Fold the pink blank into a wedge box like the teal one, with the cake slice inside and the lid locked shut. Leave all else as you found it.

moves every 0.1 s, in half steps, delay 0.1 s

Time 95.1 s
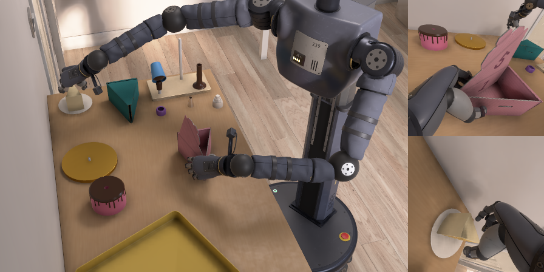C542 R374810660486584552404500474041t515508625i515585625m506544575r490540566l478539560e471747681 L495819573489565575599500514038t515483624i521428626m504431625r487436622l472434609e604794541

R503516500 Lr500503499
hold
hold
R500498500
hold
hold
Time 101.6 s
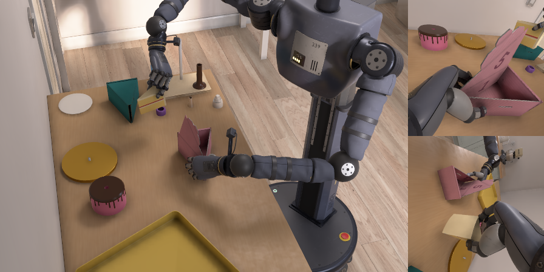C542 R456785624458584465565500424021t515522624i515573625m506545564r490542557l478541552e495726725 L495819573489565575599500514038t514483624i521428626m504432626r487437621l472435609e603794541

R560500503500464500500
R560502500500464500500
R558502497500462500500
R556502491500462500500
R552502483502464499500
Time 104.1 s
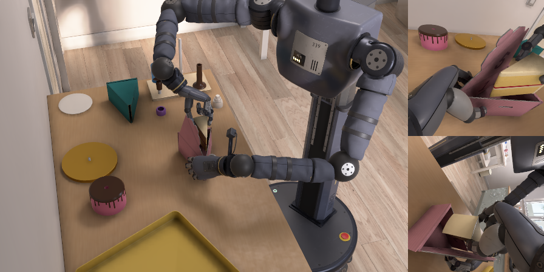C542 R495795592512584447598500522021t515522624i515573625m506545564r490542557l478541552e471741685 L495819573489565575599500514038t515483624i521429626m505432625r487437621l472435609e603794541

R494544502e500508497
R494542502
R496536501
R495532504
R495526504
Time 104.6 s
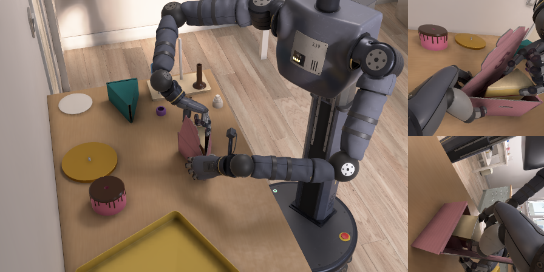C542 R493807592512584447598500521021t515522624i515573625m506545564r490542557l478541552e471745684 L495819573489565575599500514038t515483624i521429626m505432625r487437621l472435609e603794541

R496522501
R497518500
R498514501
R497514502
R497514502
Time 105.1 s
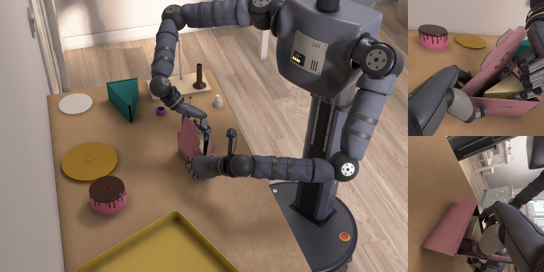C542 R492812593512584447598500521021t515522624i515573625m506545564r490542557l478541552e471747683 L495819573489565575599500514038t515483624i521429626m505432625r487437621l472435609e603794541

R500508500
hold
hold
R500498500 Lt503478496i499515496
R500500500t500505499i501495499
R500502500t500502500i500498500
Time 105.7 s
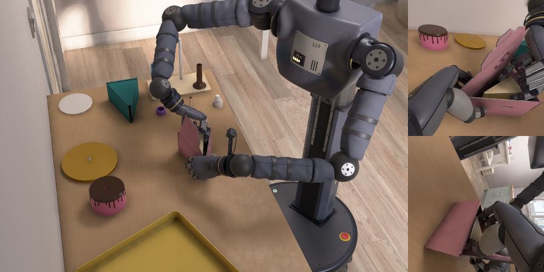C542 R492814593512584447598500521021t515522624i515573625m506545564r490542557l478541552e471748683 L495819573489565575599500514038t515483624i521429626m505432625r487437621l472435609e603794541

R500502500t500499500i500501500
Rt500498500i500502500
Rt500497500i500503500
R503490500
R503482500
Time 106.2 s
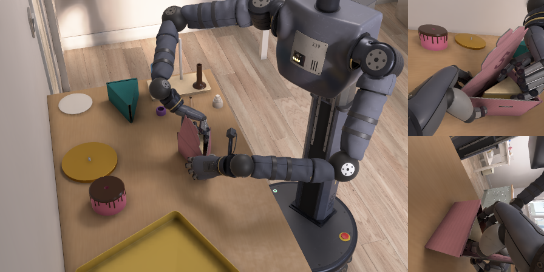C542 R491814593512584447598500521025t515520624i515575625m506545564r490542557l478541552e471748683 L495819573489565575599500514038t515483625i521429626m505432625r487438621l472435609e603794541

R504476499
R507474500i500502500
R507466500t500498500i499500500m500500502r500499501l500499501
R508458497i500499500m500499505r500500502l500499504e496476501
R508446497i500499500m500500506r500498506e496474501
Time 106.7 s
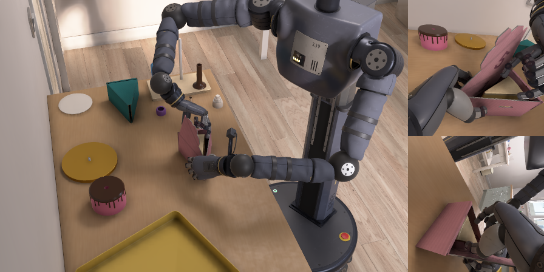C542 R493807592511584447598500521027t515518624i515577625m506545564r490542557l478541552e471746684 L495819573489565575599500514038t515483625i521429626m505432625r487437621l472435609e603794541

R510434497m500500506l500500503
R516428495500502500500m500500505r500500504
R520428493503506500500r500500502l500500502
R516438495509516498500r500500502
R510450497513528498500m500500501r500500502
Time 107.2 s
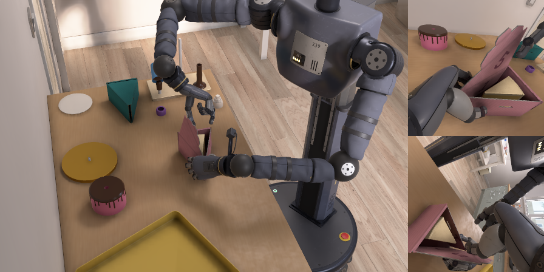C542 R496790591510585448598500519028t515517624i515576625m506544573r490541564l478540557e470739686 L495819573489565575599500514038t515483625i521429626m505432625r487438621l472435609e603794541

R504462499515532496500i500501500l501499502
R503470500515532496500r500500501
R502474499516534498500e500480507 Lt501478496
R500476497518534497500e499478506
R500476497518534497500
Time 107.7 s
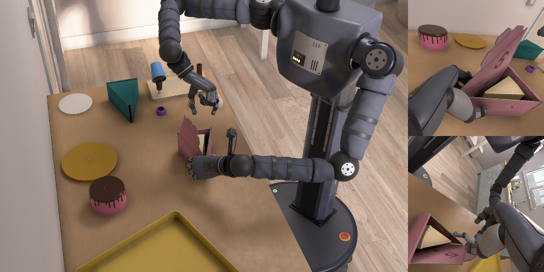C542 R497779591498591459599497490028t515517624i515577625m506544574r490540566l479539559e471734688 L495819573489565575599500514038t515483625i521429626m505432625r487438621l472435609e603794541

R499478498516534498500
R497478500513534498500
R496480498512534496500
R495482496512534496500
R494484495509536496500
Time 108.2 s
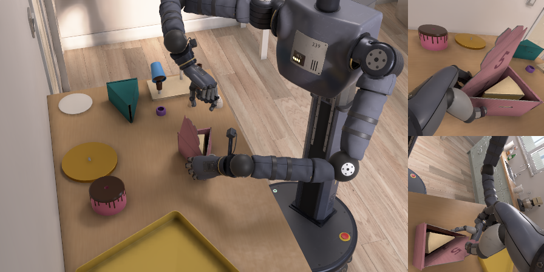C542 R496774591491596475591498458028t515517624i515577625m506544574r490540566l479539559e471730689 L495819573489565575599500514038t515483625i521429626m505432625r487438621l472435609e603794541

R492486493508536497500
R491488494508536497500
R490490493505538496500
R488492494503538498500e504486505
R488492494502536496500
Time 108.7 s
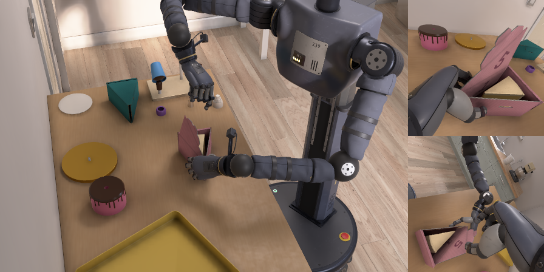C542 R494770590487598486570499429028t515517624i515577625m506544574r490540566l479539559e471728690 L495819573489565575599500514038t515483625i521429626m505432625r487438621l472435609e603794541

R487492492502536496500
R487494492502536496500
R487494490500538497500
R486494491502538499500
R486494491503536498500
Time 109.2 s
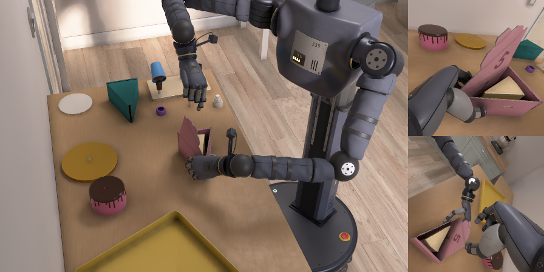C542 R490768588487599492541498409028t515517624i515577625m506544574r490540566l479539559e471726691 L495819573489565575599500514038t515483625i521429626m505432625r487438621l472435609e603794541

R487494490502536496500
R486496488500538497500
R486500488500538497500
R486500485500538497500e496488481
R487502482500538497500
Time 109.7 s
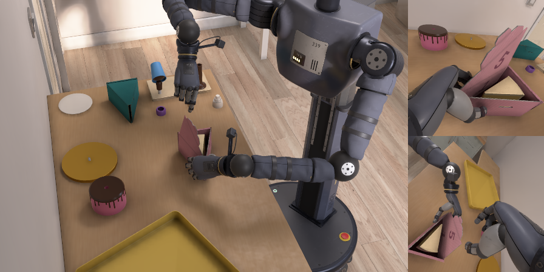C542 R486767585488599498507499400028t515517624i515577625m506544574r490540566l479539559e471725688 L495819573489565575599500514038t515483625i521429626m505432625r487438621l472435609e603794541

R486502481502538499500
R486506478502536499500
R485506476499536498500
R485508476499538498500
R486508475499538498500
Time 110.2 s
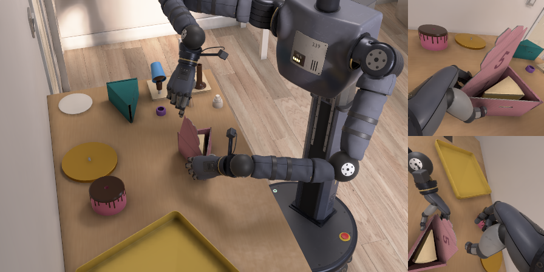C542 R481769579491600502468499405028t515517624i515577625m506544574r490540566l479539559e468723677 L495819573489565575599500514038t515483625i521429626m505432625r487438621l472435609e603794541

R486510475499538498500
R486510475499536498500
R486510475499536498500
R486510478499538498500e500494453
R490512483499538498500
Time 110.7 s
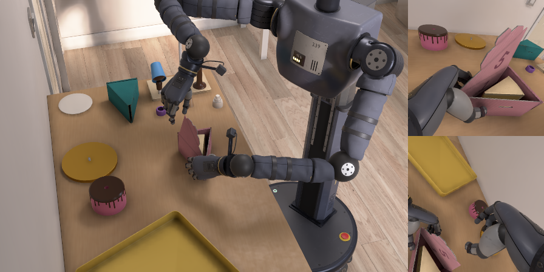C542 R477771573494600504440500420028t515517624i515577625m506544574r490540566l479539559e467724667 L495819573489565575599500514038t515483625i521429626m505432625r487438621l472435609e603794541

R493512488498536497500
R495514494495536496500
R498514497495536496500
R499514498495536496500
R500514500495534496500
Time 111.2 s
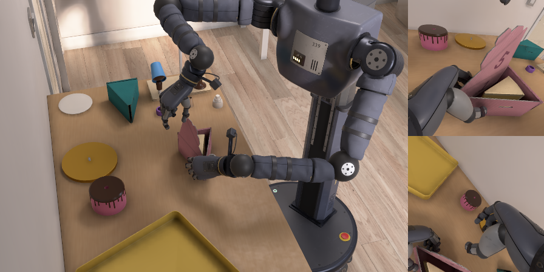C542 R475775570499600502416500446028t515517624i515577625m506544574r490540566l479539559e467724658 L495819573489565575599500514038t515483625i521429626m505432625r487438621l472435609e603794541

R501508502497520500500
R500502500
R500500500500500500500
hold
hold
hold
